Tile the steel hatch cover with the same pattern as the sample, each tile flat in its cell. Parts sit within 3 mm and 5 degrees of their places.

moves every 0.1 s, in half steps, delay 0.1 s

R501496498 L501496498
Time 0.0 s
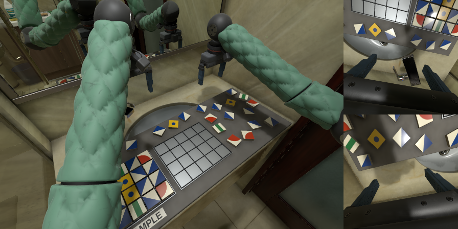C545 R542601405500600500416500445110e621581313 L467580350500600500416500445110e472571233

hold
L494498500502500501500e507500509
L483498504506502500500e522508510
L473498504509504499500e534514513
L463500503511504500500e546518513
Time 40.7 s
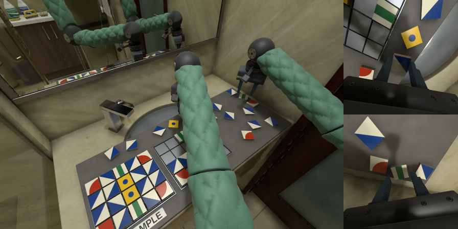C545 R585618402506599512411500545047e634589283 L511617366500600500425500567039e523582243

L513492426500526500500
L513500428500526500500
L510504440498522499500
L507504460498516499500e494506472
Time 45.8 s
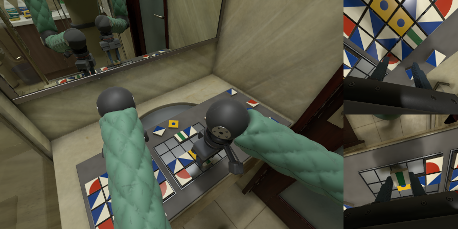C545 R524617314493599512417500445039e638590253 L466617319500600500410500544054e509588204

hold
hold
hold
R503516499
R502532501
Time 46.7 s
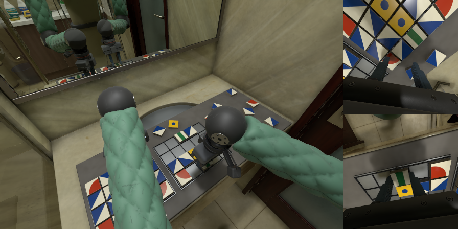C545 R524623314493599512417500445039e640590253 L466616319500600500410500544054e509588204

hold
hold
hold
R503494499
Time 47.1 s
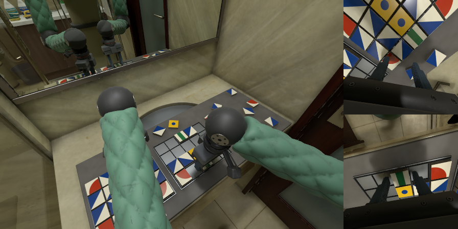C545 R524623314493599512417500444054e640590253 L466616319500600500410500544054e509588204

R503478499
R504464501500502500500
R517466517500510500500
R534474534498520499500 L506498502
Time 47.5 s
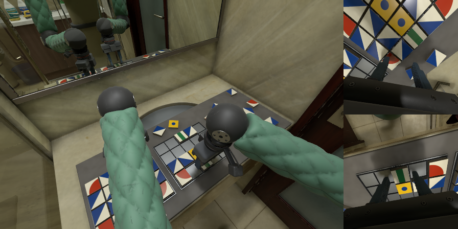C545 R525618315493599512416500445054e639590253 L466616319500600500410500544054e509588204

R554484555496534499500 L520496510500502500500
R570490574496546499500 L537492521500504500500
R579494584496552499500e492500499 L557492535500508500500
R584496588496554499500 L575492546500510500500e528500539
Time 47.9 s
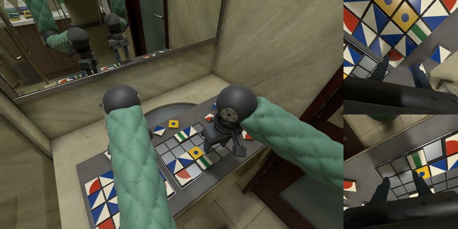C545 R535616326496599511406500466054e638590251 L470616322500600500411500546054e511589206

R585496590496554499500 L584492554500510500500e532500544
R586498589496554499500 L590494556500512500500e529500547
R585500590496554500500 L590496556500512500500e529498547
R582498589497554501500 L589498553502512501500e529496547
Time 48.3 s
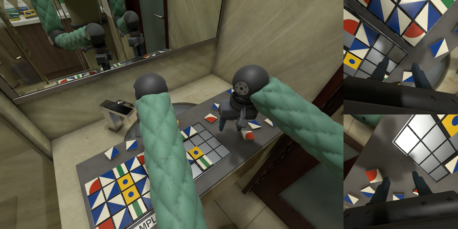C545 R555616349501600507401500512054e634590252 L490615335500600499416500554054e519589217

R583498590497556501500 L590498556502512501500e530494550
R585500590496556500500 L590498556500512500500e531492553
R585500590496556500500 L590498556501512498500e532490555
R582500589497554501500 L591500554501512498500e531488553
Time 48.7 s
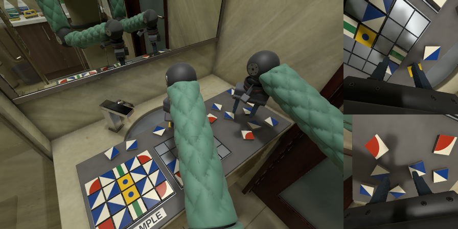C545 R571616366501600503412500547054e628590256 L507615346499600500420500560054e524588224

R577502583499550502500 L590500556500512500500e532486555
R565504570499544502500 L587502553500512500500e509486555
R549502551500532500500 L582504549503512499500e486486553
R528500532500520500500 L567502543503510499500e477484549
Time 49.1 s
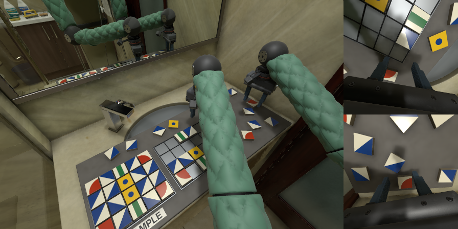C545 R589617386500600500438500579054e620590268 L529616360500600499427500568054e529585237

R511498515500510500500 L551502530501508498500e471484542
L530502516e482488530
R500496496 L513500505
L504496500
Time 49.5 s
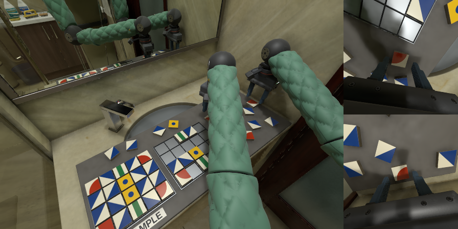C545 R592618390500600500444500583054e619590269 L539618367500600500430500572054e525582243

hold
hold
hold
hold
R497496497 L497498497
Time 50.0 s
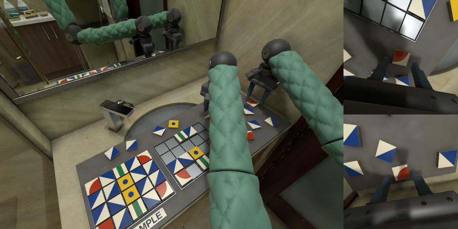C545 R592618389500600500443500582054e619590269 L539618367500600500430500572054e525582243

hold
hold
R500496496 L499496497
hold
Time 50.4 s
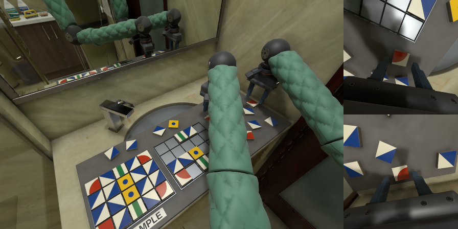C545 R592618389500600500443500582054e619590269 L539618367500600500430500572054e525583243

hold
L500516496500502500500
L500534496
L500530496
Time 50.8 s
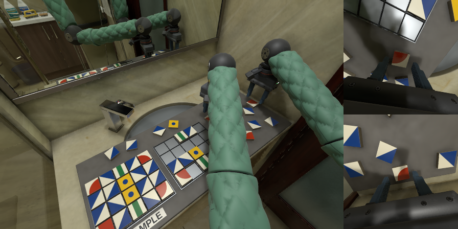C545 R592618389500600500443500582054e619590269 L539622366500600500431501572054e525583242

L499514497
hold
L500500496502502501481
hold
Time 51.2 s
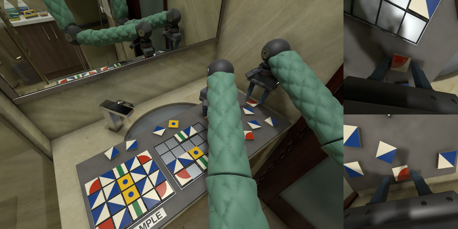C545 R592618389500600500443500582054e619590269 L539624366500600500431500573054e525583241

L501498498500500500500
hold
hold
L499496497
L499494497
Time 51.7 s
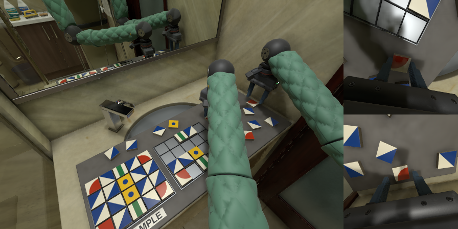C545 R592618389500600500443500582054e619590269 L539624366500600500431500573039e525583241

L499478497
L497462497500498500500
L484462485500488500500
L468472473500474500500
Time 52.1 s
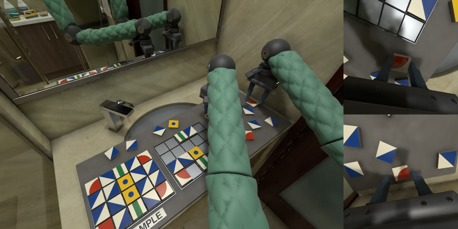C545 R592618389500600500443500582054e619590269 L537618365500600500429500570039e525583241

L445480460500458500500
R499496497 L428486449500446500500
L418492439500438500500
L413494437499432502500
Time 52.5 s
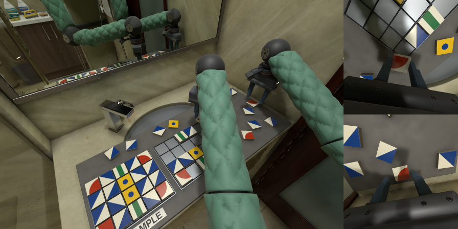C545 R592617389500600500443500582054e619590269 L525616357501600500410501544039e526585234

L413496437499432502500e531510463
L415496437499434502500
L415498437499434502500
L415500437500434500500
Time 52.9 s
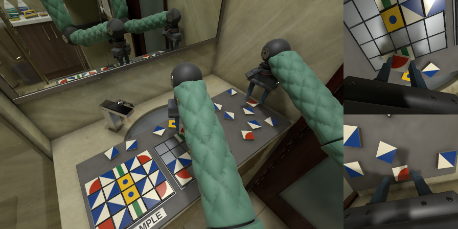C545 R592617389500600500443500582054e619590269 L507615343500600500400500494039e533588224

L418504441500436500500
L431506450499446502500
L450504464499462502500
L467502474500474500500
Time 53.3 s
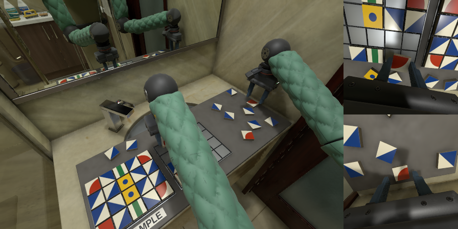C545 R592617389500600500443500582054e619590269 L489617330500600500414500450039e540589218

L483500487500486500500
hold
hold
hold
hold
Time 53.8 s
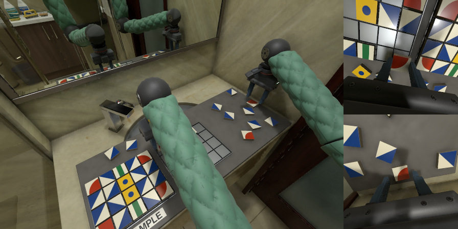C545 R592618389500600500443500582054e619590269 L487617329500600500417500444039e541589218

R499516497 L501516498500502500500
R498534499 L503532497
R498532499 L503528497500502500500
R499516497 L501512498
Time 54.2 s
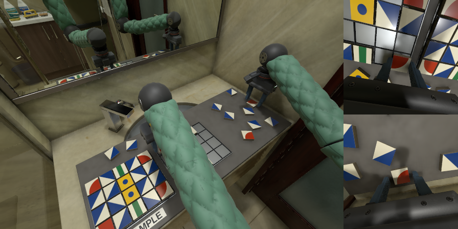C545 R591623389500600499443500582054e619590269 L488622329500600499416500445039e541589217

L501504498
R499498497502500501481 L501500498500500500515
hold
hold
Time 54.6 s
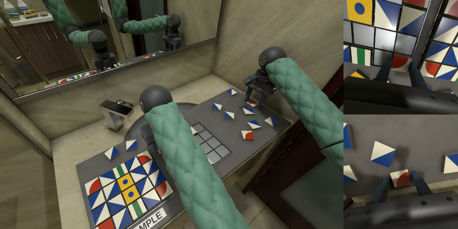C545 R591624389500600500443500582052e619590268 L488623329500600499416500445052e541589217

L499498497
R501494498 L499496497
R501478498 L499480497
R498462495500498500500 L500464500502502501500
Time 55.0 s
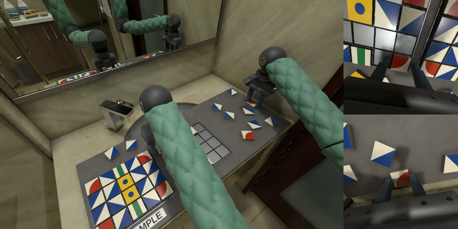C545 R592623389500600500443500582039e619590268 L488621329500600499416500445054e541589217

R486462482500488500500 L498462506502510501500
R473472464501476498500 L497472514500522500500
R458480443501462498500 L495484524500536500500
R442486427500450500500 L493492529500548500500
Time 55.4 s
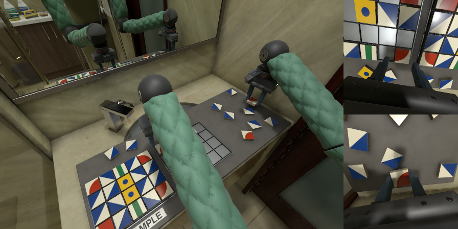C545 R587617384500600501433500574039e621590266 L488616332500600500410500456054e538589218

R436490416497442501500e543502472 L492494538501554498500
R433494412497438501500e548502476 L491498539501556498500
R431496411499438502500e544502480 L491500539500558500500
R430496409500436500500 L493502540500558500500
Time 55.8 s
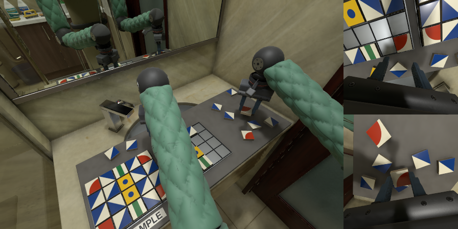C545 R571615363500600500405500532039e633591257 L485616342500600500400500502054e519587223

R432496410500436500500 L495502536500554500500
R430498409499436502500 L494504532501548498500
R429500411497438501500 L496504522501534498500
R429502411498436499500 L497502514500522500500
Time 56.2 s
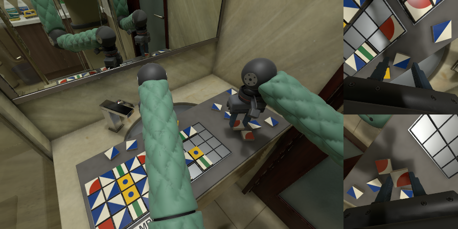C545 R558615346500600501400500490039e640590255 L484617348500600500406500534054e509585226

R437504418499442502500 L500500504
R446504428499448502500 L500496500502502501500
R461502446499462502500
R474502468500478500500
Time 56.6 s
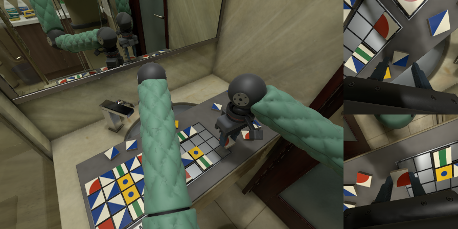C545 R545617329500600501413501451039e645590258 L484617350500600500409500541054e505584227

R487500484500488500500 L502498501
hold
hold
hold
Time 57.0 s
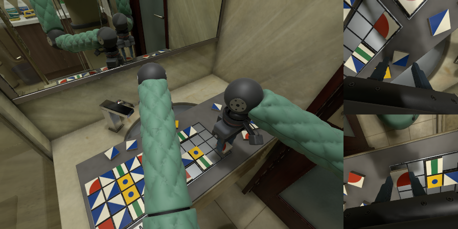C545 R542617326500600500417500444039e645590259 L484618350500600500409500541054e506584228

hold
hold
R503498499
L503496499
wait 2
R503498499
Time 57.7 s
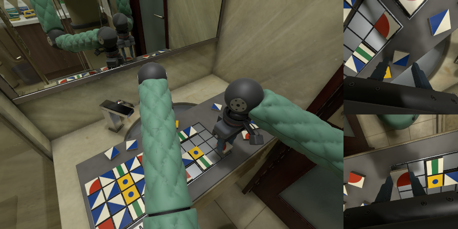C545 R543617326500600500417500444039e646590259 L484617350500600500409500541054e506584228

hold
R501508498 L501508498
R500526500500502500500 L501528496
R500532500 L501536496
R501522498 L501526498e509500505
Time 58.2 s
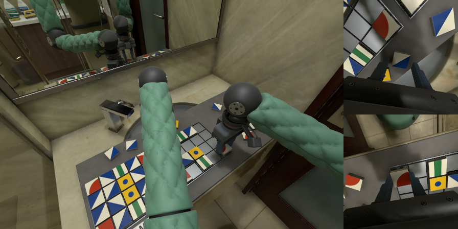C545 R543622326500600500416500445039e646590258 L484623350500600500409500541054e506585227

R501510498 L501510498
L503502499
R501498498500500500515 L501498498500498500481
L501498498
